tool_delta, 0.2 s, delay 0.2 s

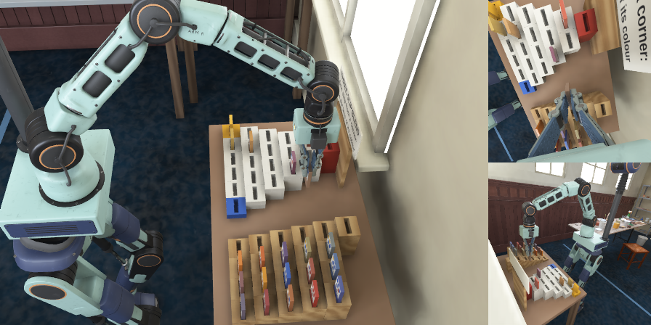R 164 959 765, 1 100 0, 100 -1 6, 8. Base. Camera 1153, 0 78 63, 100 0 0

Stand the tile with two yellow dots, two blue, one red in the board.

R581437518501500500492 B500500500
